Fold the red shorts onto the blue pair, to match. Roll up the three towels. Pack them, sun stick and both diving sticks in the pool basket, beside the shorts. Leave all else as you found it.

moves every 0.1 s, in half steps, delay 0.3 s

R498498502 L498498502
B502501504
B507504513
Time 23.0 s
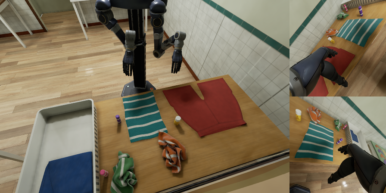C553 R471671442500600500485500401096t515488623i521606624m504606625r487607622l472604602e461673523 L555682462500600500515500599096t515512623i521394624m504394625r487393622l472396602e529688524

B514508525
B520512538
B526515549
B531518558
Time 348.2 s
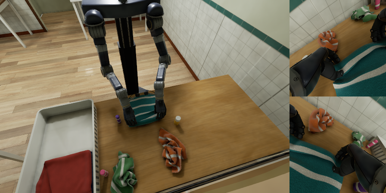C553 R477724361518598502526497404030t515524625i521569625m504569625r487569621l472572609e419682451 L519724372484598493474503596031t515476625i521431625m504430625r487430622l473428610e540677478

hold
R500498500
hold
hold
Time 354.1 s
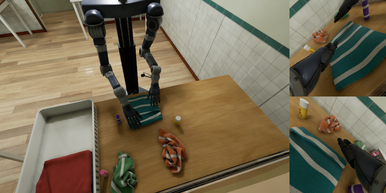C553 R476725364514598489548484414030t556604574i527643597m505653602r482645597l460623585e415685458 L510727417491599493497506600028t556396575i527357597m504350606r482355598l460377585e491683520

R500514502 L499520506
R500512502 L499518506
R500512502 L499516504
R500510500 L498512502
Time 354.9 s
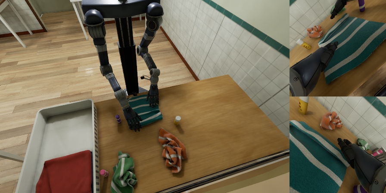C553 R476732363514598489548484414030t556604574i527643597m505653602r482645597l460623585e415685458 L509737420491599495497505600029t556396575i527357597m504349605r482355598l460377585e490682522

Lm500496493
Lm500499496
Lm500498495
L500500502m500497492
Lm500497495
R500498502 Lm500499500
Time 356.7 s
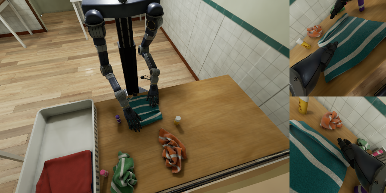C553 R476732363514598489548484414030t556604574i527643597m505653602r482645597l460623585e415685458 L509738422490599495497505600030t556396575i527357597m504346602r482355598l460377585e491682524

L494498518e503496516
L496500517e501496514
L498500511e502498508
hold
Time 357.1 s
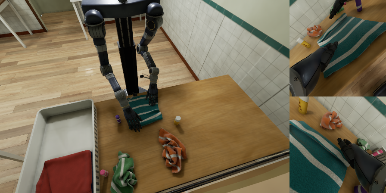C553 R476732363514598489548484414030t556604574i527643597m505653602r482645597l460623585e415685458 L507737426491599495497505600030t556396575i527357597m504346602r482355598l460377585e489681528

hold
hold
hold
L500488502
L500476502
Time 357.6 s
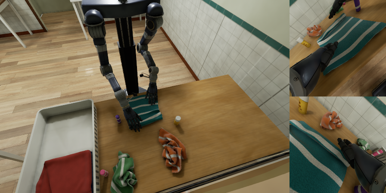C553 R476732363514598489548484414030t556604574i527643597m505653602r482645597l460623585e415685458 L507738427490599495497505600030t556396575i527357597m504346602r482355598l460377585e489680529

L498474500
L499476496
L504476483498500500500
L507474466494500499500
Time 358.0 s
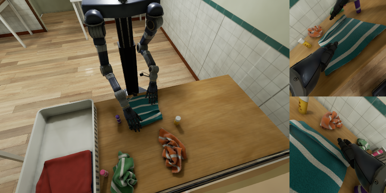C553 R476732363514598489548484414030t556604574i527643597m505653602r482645597l460623585e415685458 L507734427491599495497505600030t556396575i527357597m504346602r482355598l460377585e489680529

L511476448493500497500
L513480436493500497500
L514486433494498499500
L513494436494500499500
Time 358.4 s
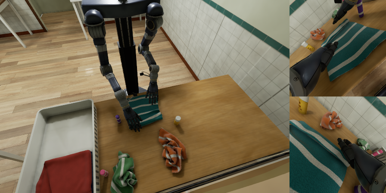C553 R476732363514598489548484414030t556604574i527643597m505653602r482645597l460623585e415685458 L508728419491599492497508600030t556396575i527357597m504346602r482355598l460377585e495683525

L513498436494500499500
L513500436494500499500
L513502436
L510504434496500499500
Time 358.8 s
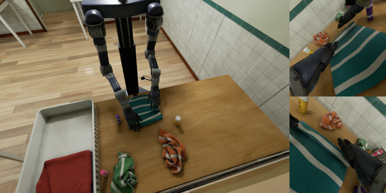C553 R476732363514598489548484414030t556604574i527643597m505653602r482645597l460623585e415685458 L511727404492599488497512599030t556396575i527357597m504346602r482355598l460377585e512688513

L511504438496500499500
L511506446494500499500
L509508457e536486459
L507508468
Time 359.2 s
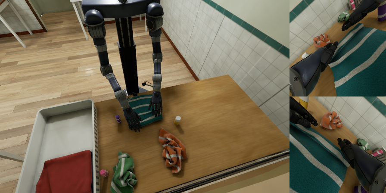C553 R476732363514598489548484414030t556604574i527643597m505653602r482645597l460623585e415685458 L514728389493599486497514599030t556396575i527357597m504346602r482355598l460377585e528686500

L507512476
L505516485
L503510493
hold
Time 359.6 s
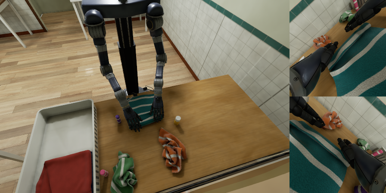C553 R476732363514598489548484414030t556604574i527643597m505653602r482645597l460623585e415685458 L516731381493599484497516599030t556396575i527357597m504346602r482355598l460377585e534684492

L498500502
hold
L499498504
L494486520
L490476537498500498500
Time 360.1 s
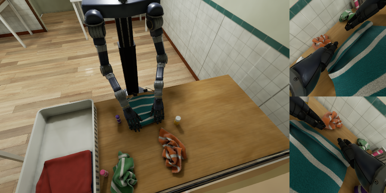C553 R476732363514598489548484414030t556604574i527643597m505653602r482645597l460623585e415685458 L516732380493598484497516599030t556396575i527357597m504346602r482355598l460377585e534683491

L486478550500500500500
L486486556504500501500
L486492560504500501500
R500500500 L488494566504500501500
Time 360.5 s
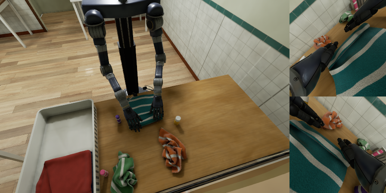C553 R476732363514598489548484414030t556604574i527643597m505653602r482645597l460623585e415685458 L515729387493598483497517599030t556396575i527357597m504346602r482355598l460377585e530686499

L488496568506500501500
L490498566506500501500
L492500559506500501500
L493506555506500501500
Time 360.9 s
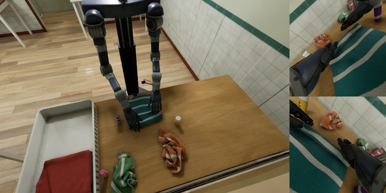C553 R476732363514598489548484414030t556604574i527643597m505653602r482645597l460623585e415685458 L512727401492599487497513599030t556396575i527357597m504346602r482355598l460377585e515688511

L495514552507500503500
L495522550507500503500e446486526
L496524540506502501500e461488517
L498524527
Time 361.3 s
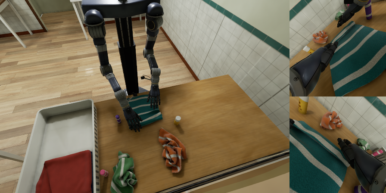C553 R476732363514598489548484414030t556604574i527643597m505653602r482645597l460623585e415685458 L510729413491599491497509600030t556396575i527357597m504346602r482355598l460377585e501686520

L498524517504500501500
L498522509
L501520504
L501518504
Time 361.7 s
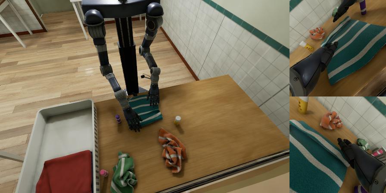C553 R476732363514598489548484414030t556604574i527643597m505653602r482645597l460623585e415685458 L509734420490599495497505600030t556396575i527357597m504346602r482355598l460377585e494683523

L499510504
L498502502
hold
Lm500501501
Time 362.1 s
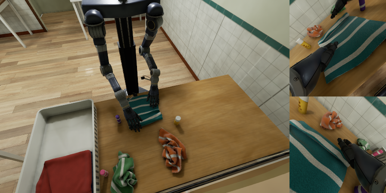C553 R476732363514598489548484414030t556604574i527643597m505653602r482645597l460623585e415685458 L509738420490599495497505600030t556396575i527357597m505346601r482355597l460377585e494683523

hold
Lm500502501
L500502502
L500502500
L500500500500500500500
L500500502m500501502
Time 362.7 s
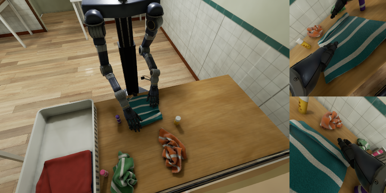C553 R476732363514598489548484414030t556604574i527643597m505653602r482645597l460623585e415685458 L509738420490599495497505600030t556396575i527357597m504346601r482355597l460377585e494683523

hold
hold
Lm499502502
hold
L500502502
hold
Lm499502503
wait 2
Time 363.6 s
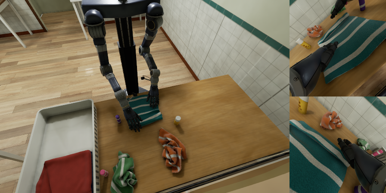C553 R476732363514598489548484414030t556604574i527643597m505653602r482645597l460623585e415685458 L509738420490599494497506600030t556396575i527357597m504346601r482355597l460377585e494683523

L497502507
L497502513
L496500517
L494498520
L494498520m500503504
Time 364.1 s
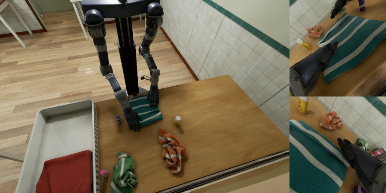C553 R476732363514598489548484414030t556604574i527643597m505653602r482645597l460623585e415685458 L509739421490599494497506600030t556396575i527357597m504346601r482355597l460377585e493683524

L494498520m500503503
L496498519
L496498519m501501500e497494513
L497500515m501500500
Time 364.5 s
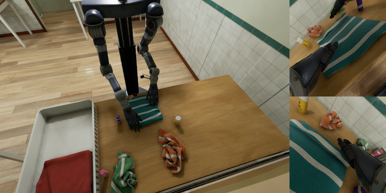C553 R476732363514598489548484414030t556604574i527643597m505653602r482645597l460623585e415685458 L508738425490599494497506600030t556396575i527357597m504346602r482355597l460377585e490681527

Lm501500499
Lm500500498
Lm500499497
Lm500499496
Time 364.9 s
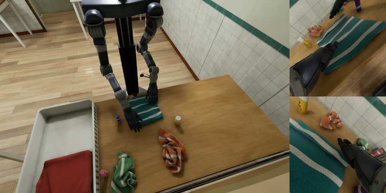C553 R476732363514598489548484414030t556604574i527643597m505653602r482645597l460623585e415685458 L508738427490599494497506600029t556396575i527357597m505348604r482355597l460377585e489680529

L498492502m500497494
L498480502m500497493
L498472500502500500500m500499499e511504504
L496472501e517506504
L500474492m500500502e518506498
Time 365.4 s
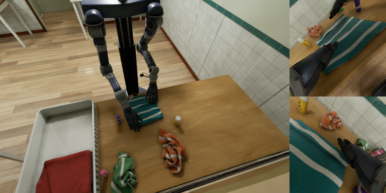C553 R476732363514598489548484414030t556604574i527643597m505653602r482645597l460623585e415685457 L507736428490599495497505600030t556396575i527357597m505346599r482355597l460377585e488680529

L503476477496500499500m500501503e519510486
L507478458493500497500
L510482443493500497500
L512486434494500499500
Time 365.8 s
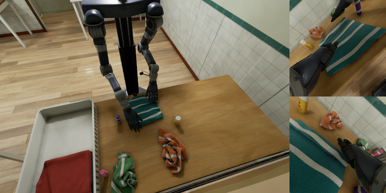C553 R476732363514598489548484414030t556604574i527643597m505653602r482645597l460623585e415685458 L507730425491599494497506600031t556396575i527357597m505345600r482355597l460377585e492681529

L515490435494500499500
L513496436494500499500
L511500436494500499500
L511502436
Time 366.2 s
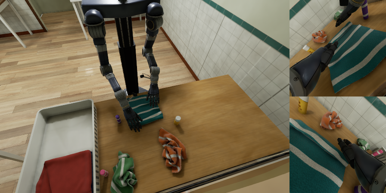C553 R476732363514598489548484414030t556604574i527643597m505653602r482645597l460623585e415685458 L510727411492599490497510599030t556396575i527357597m505346602r482355597l460377585e505686519

L511504436496500499500
L510508441494500499500
L508508445
L508508453496500499500
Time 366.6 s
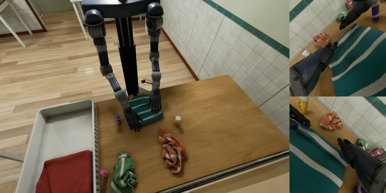C553 R476732363514598489548484414030t556604574i527643597m505653602r482645597l460623585e415685458 L513728396493599487497513599030t556396575i527357597m505346602r482355597l460377585e521688506

L510510463
L509516474
L506522480
L504518489498500500500
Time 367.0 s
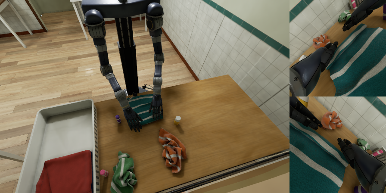C553 R476732363514598489548484414030t556604574i527643597m505653602r482645597l460623585e415685458 L515731385494599485498515599030t556396575i527357597m505346602r482355597l460377585e530685496

L501506496
hold
L498498502
hold
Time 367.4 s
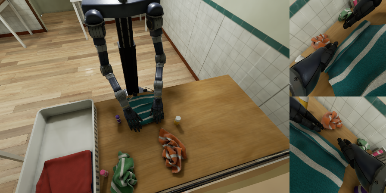C553 R476732363514598489548484414030t556604574i527643597m505653602r482645597l460623585e415685458 L516734381494599484498516599030t556396575i527357597m505346602r482355597l460377585e531685493

hold
R499508504 L500504502
R499516506 L500512502
R497518507 L498514502
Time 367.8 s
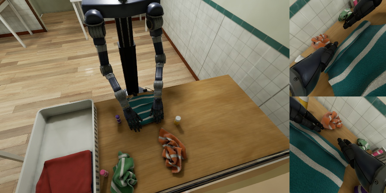C553 R476732363514598489548484414030t556604574i527643597m505653602r482645597l460623585e415685458 L516734381494599484498516599030t556396575i527357597m505346602r482355597l460377585e531685493

R497518507 L500514502
R497518507 L500514502
R499518506 L500512500
R499518506 L500512500
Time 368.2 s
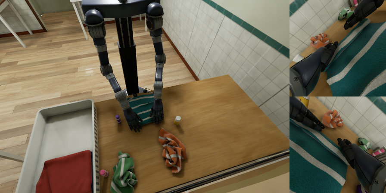C553 R476736364514598489548484414030t556604574i527643597m505653602r482645597l460623585e415685459 L516737382494599484498516599030t556396575i527357597m505346602r482355597l460377585e531685493

R499516504 L500512502
R499510504
hold
hold
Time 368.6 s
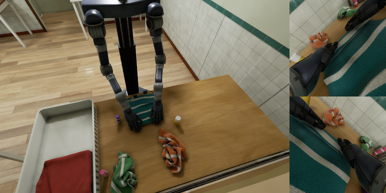C553 R476740365514598489548484414030t556604574i527643597m505653602r482645597l460623585e415685459 L516740381494599484498516599030t556396575i527357597m505346602r482355597l460377585e531684492

hold
R498498500
R498498502 L498498502
R498496509 L496498509
R496496517 L494496518498500500500
R493496522 L494496522
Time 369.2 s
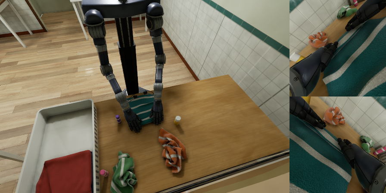C553 R475741365514598489548484414030t556604574i527643597m505653602r482645597l460623585e415685459 L516741381494599484498516599030t556396575i527357597m505346602r482355597l460377585e531685492

R493494522 L494496522
R494496522 L494496522
R494496520 L493496522
R494496520 L494496522
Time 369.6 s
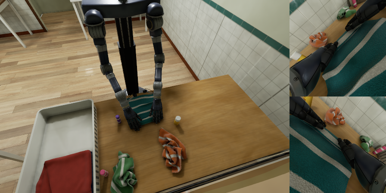C553 R474740370514598489548483414030t556604574i527643597m505653602r482645597l460623585e414686464 L515740385493598483497517599030t556396575i527357597m505346602r482355597l460377585e528686497

R494494522 L494496522
R495496524 L493496522
R494496522 L494496522
R494496520 L494496522
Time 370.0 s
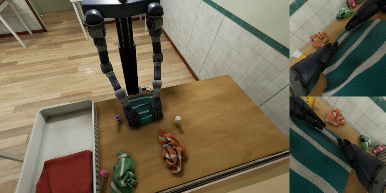C553 R473739374514598489548483414030t556604574i527643597m505653602r482645597l460623585e413687469 L514739390493598483497517599030t556396575i527357597m505346602r482355597l460377585e525687502

R494496520 L494496522
R494496522 L494496522500498500500
R494496522 L494496522
R494496522 L494498522
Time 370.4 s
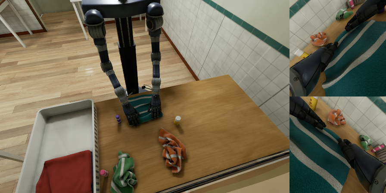C553 R472738378514598489548483414030t556604574i527643597m505653602r482645597l460623585e412688473 L512739394493598483497517599030t556396575i527356597m505346602r482355597l460377585e520688507

R494496522 L494496520
R494496522 L494496520
R494496520 L493496522
R493496522502500500500 L493496522
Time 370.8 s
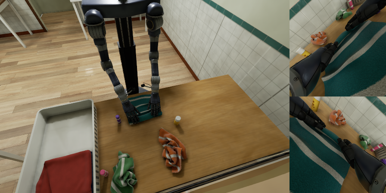C553 R471738383514598489548483414030t556604574i527644596m505653602r482645597l460623585e412688478 L511738399494598483497517598030t556396575i527356597m505346602r482355597l460377585e515688511

R494496522 L494496522
R494496522 L494498522
R494494520 L494498522m500500499
R494498520 L494498522
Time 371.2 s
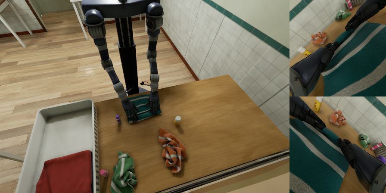C553 R470737387514598490548484414030t556604574i527644596m505653602r482645597l460623585e411688483 L510737403494598483497517598030t556396575i527357597m505346602r482355597l460377585e510687515

R494498520 L494498522e470494515
R494498522 L494498522m499500500
R494498520 L494498520m500500501
R497500513 L495500513
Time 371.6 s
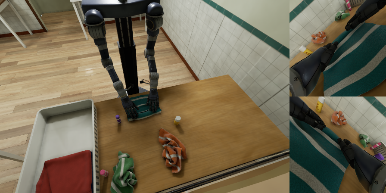C553 R468736392514598490548484414030t556604574i527644596m505653602r482645597l460623585e411687487 L509737408494598483497517599030t556396575i527357597m505346601r482355597l460377585e504686519

hold
R500500502
hold
hold
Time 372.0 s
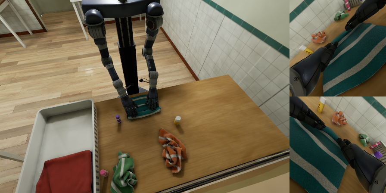C553 R468736394514598489548484414030t556604574i527644596m505654602r482645597l460623585e410687490 L508737410494598483497517598030t556396575i527357597m504346602r482355597l460377585e501685521

hold
R499504506 L500500502
R498508509 L500504502
R498508509500500500500m499499500 L500506502
R498508509 L501506504500502498500
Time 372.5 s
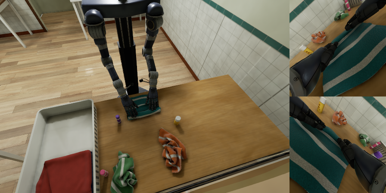C553 R468736394514598489548484414030t556604574i527644596m505654602r482645597l460623585e410687490 L508737410494598483497517599030t556396575i527357597m504346602r482355597l460377585e501685521

R498510509500500500500r501499501 L501506504m500501500
R497508507r500499501 L501506504
R499506506m500498503r500499501 L500504502m500501499r500501500
Rm501497504l499500501
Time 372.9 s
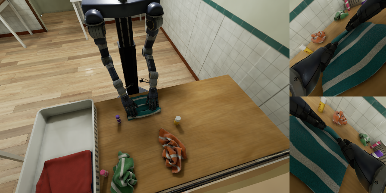C553 R467738396514598489548483414030t556604574i526644596m504655600r482645597l461623585e410687492 L508738410494598483498517598030t556396575i527357597m504346602r482355597l460377585e501685521

Lm500501501
Ri501499501m501496505 Lm500502503r500501501
R500504502l500499501
R501504496m501496505 L503500493502500502500m500501502
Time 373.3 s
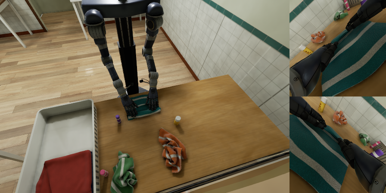C553 R467738396515598488548482414031t556604574i526644596m504655599r482645597l460624584e410686492 L508739410494598482498517598030t556396575i527357597m504346600r482355596l460377585e501685521

R504504489m501495505 L505500487
R505504487m501495505r500499501 L506502482m500501502
R505504485i500500501 L506502480r500501501
R505502485 L506500480
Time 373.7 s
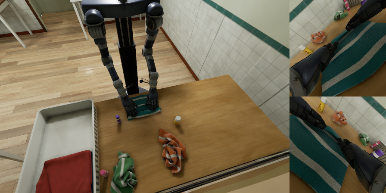C553 R467739395515598488548482414030t556604574i527643597m504654601r482645597l460623585e410687491 L508739409494598483498517599030t556396575i527357597m505346601r482355597l460377585e503686520

R505500485m500499502 L504500483
R505500485i500500499m500500501 L504500483m499501501r499500501
R504500483i499500500m500501500 L504500483
R504502483m500502498 L506502482
